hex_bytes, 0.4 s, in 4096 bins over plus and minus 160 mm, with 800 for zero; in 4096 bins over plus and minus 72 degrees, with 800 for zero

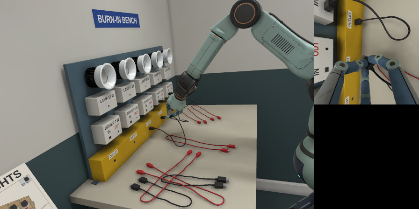R 17 381 1137, -38 75 53, 42 66 -63, 8, tips 0 -5 143, 14 4 146, -15 5 145. Base. Camera 1298, -3 27 96, 99 13 0

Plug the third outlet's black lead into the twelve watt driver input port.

7177227008016B2700E92800800800800800800800800800800800800
